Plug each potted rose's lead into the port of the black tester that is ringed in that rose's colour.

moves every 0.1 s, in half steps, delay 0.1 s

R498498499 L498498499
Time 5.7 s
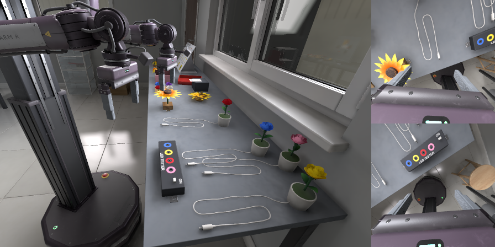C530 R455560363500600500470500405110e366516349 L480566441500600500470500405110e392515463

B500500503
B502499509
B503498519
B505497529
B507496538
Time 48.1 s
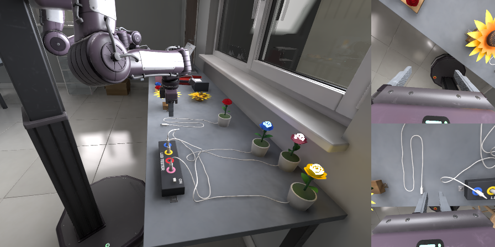C530 R485591421498599512514512402026e456520337 L428577506500600500565500424110e364525443

R486520529494506519500
R496516526495506515500e467514588
R490522524492508518500e431510614
R477536526489510526500e449500612
R472544527489510528500e492496577
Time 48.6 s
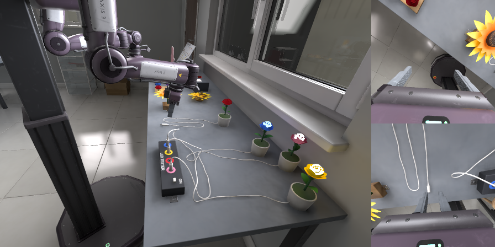C530 R482597429478597506504507400026e445527367 L428577506500600500565500424110e363525443

R477546524491508522500e520498536
R481542513493506515500e529500507
R487530502
R492516499
R494506498
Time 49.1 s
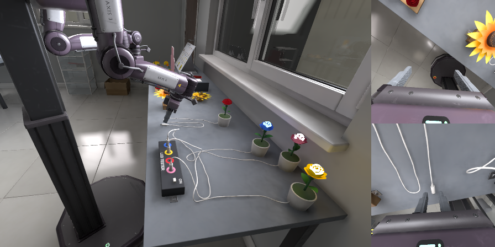C530 R477608434463593501498500400026e448527377 L428577507500600500565500424110e363526443

hold
R500498500500500500500
hold
hold
hold
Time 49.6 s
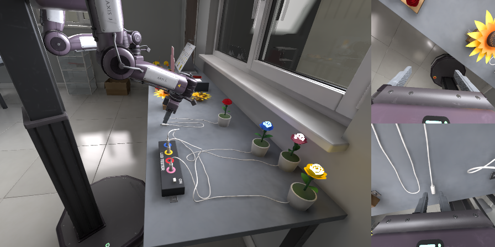C530 R477609434463593501498500400026e448527376 L428577507500600500565500424110e364526443

hold
R499500496
hold
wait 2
R499508502499500502500
R499520502
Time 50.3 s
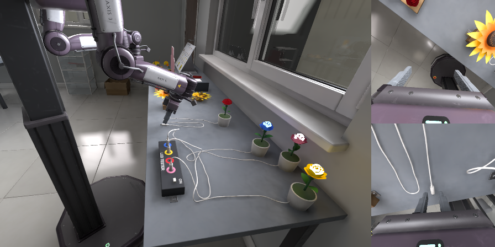C530 R477609434463593501498500400026e448527376 L428577506500600500565500424110e363526443

R500522500
R501518498
R500512500
R499506497
R499502497
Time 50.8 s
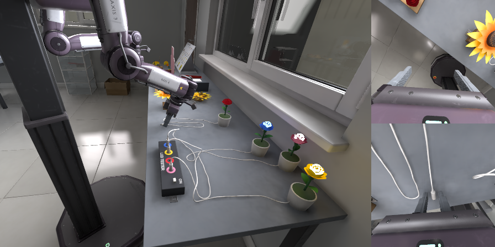C530 R477614435462593501498500400026e452527375 L428577506500600500565500424110e363526443

hold
hold
R500498500500498500474
hold
hold
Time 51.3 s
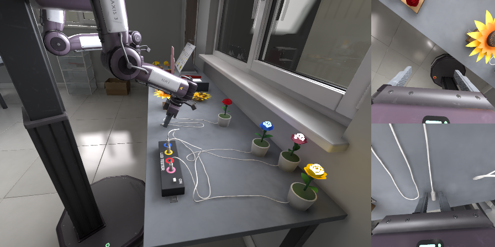C530 R477614435463593500499500400026e453527375 L428577506500600500565500424110e363526443

hold
hold
hold
hold
hold
R501492496
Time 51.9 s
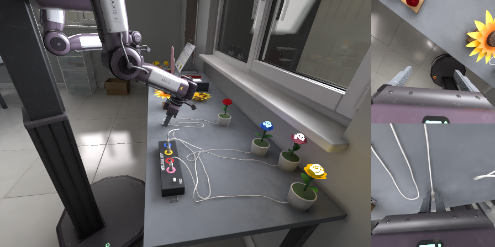C530 R477614435463593500499500400010e453527375 L428577506500600500565500424110e363526443

R504482495
R509466490503500497500
R515454486504498493500
R516450476506492483500
R519450468508490475500e457500457
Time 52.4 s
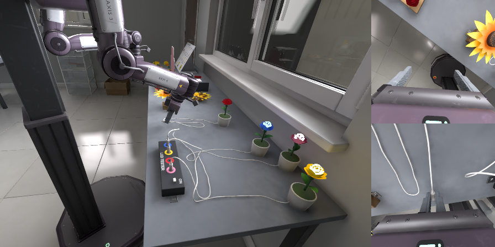C530 R480607433465594502499502400010e448527376 L428577507500600500565500424110e363526443

R517454459511488472500e465498427
R517458455512488470500
R516462452512488468500
R514466450512486468500
R510472449512486470500
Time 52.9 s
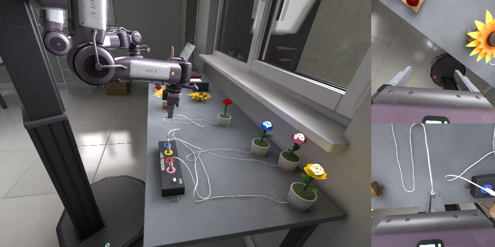C530 R485595422492599509512510401010e442525352 L428577506500600500565500424110e364525443

R509474448514488471500
R507476446514486469500
R506480443514486469500
R506484443514488469500
R509484442513488466500
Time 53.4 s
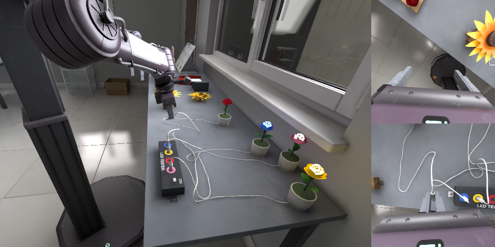C530 R487588407518596522528516405010e462502314 L428577506500600500565500424110e364526443

R509486440513488466500e549426467
R510488438513490466500e530446480
R510492438511490466500
R507494439511488466500
R505498439513488466500
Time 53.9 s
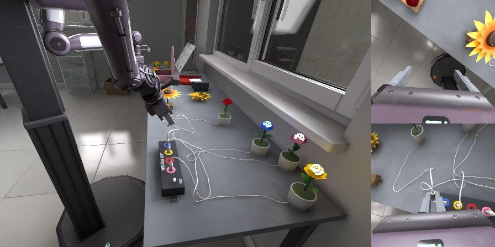C530 R488585391541583536545516412010e473483304 L428576506500600500565500424110e364526443

R505500441513490466500
R503504440513490466500
R500506441512488468500
R500512443512488468500
R499518445514488469500
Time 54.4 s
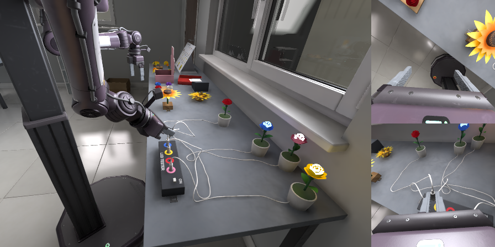C530 R490586374559562551559510420010e467481301 L428577506500600500565500424110e364526443

R498526453514488471500
R497530463511490472500
R495524475507492479500
R496516488504494489500
R499510497502498494500
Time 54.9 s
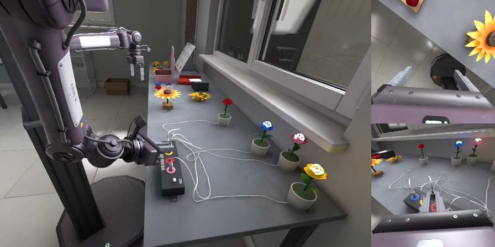C530 R489593362567539563569501427010e453493305 L428576506500600500565500424110e364526443

hold
hold
hold
R498498499
hold
hold
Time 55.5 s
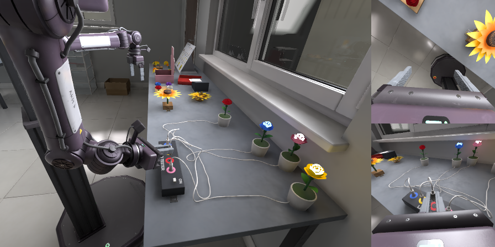C530 R489594362567537564569500428010e451495306 L428577506500600500565500424110e364526443

R497498501
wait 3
R496512499
R496526499
R496526501
R496522501
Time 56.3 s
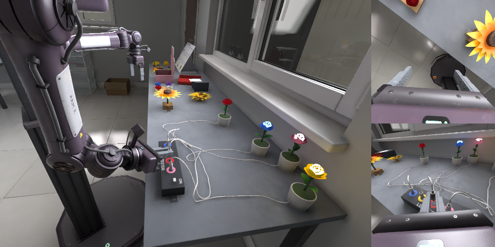C530 R489598362567537564569500428010e450497308 L428576506500600500565500424110e364526443

R498518499
R500516500
R497516501
R497516501
R497520501
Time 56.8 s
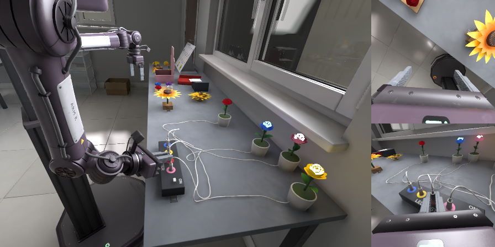C530 R489602361567536565569500428010e447501312 L428576506500600500565500424110e364525443

R498522499
R498518499
hold
hold
R496506499
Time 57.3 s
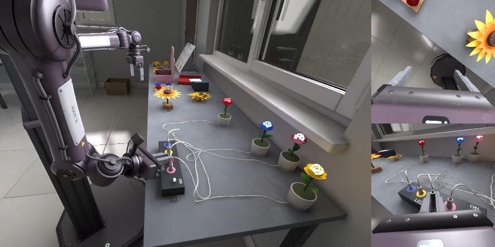C530 R489603362568534565569500428010e445504314 L428577506500600500565500424110e364525443

R496500499
R496498499
hold
hold
R496498499500500500516
hold
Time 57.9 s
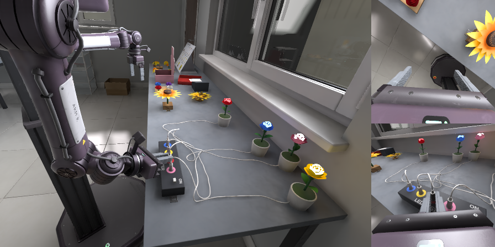C530 R489603362567537564569500428010e447502312 L428577506500600500565500424110e364526443

hold
hold
hold
R499498502
R498498499
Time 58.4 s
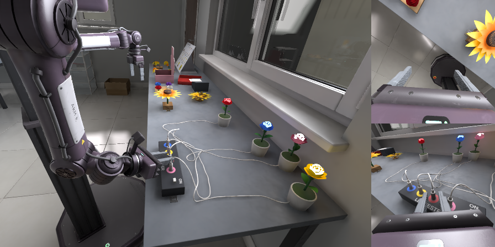C530 R489603361567537564569500428026e447502312 L428576506500600500565500424110e364526443

R492490493497500503500
R482478484494500506500
R469456471490500511500
R461436464485500514529e553416448
R462424467484498516500e577410458
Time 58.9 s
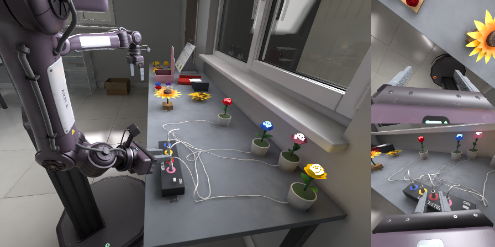C530 R484596357564546561569500428026e450493306 L428576506500600500565500424110e364526443

R469422473485498514500e582418474
R480438483488500511500e564440489
R490460492494500506500e542466499
R495480496e523486501
R496494499500500500500
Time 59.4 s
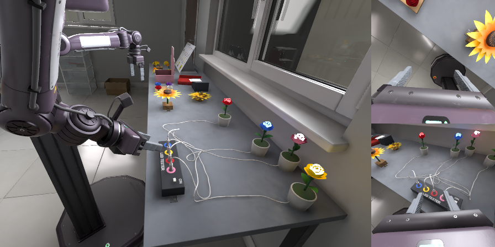C530 R478580351558559556570500428055e469474299 L428577506500600500565500424110e364525443

hold
hold
hold
hold
hold
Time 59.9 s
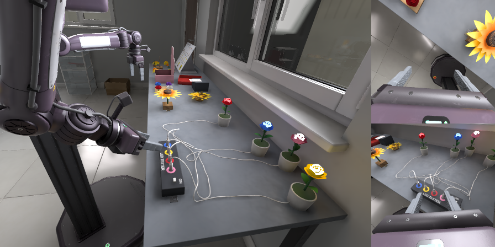C530 R478580351558559556570500428055e470474299 L428576506500600500565500424110e364526443

hold
hold
hold
hold
hold
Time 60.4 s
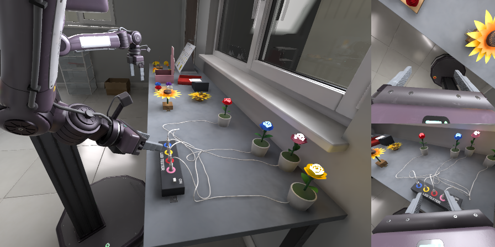C530 R478580351558559556570500428055e470474299 L428576506500600500565500424110e364526443

done
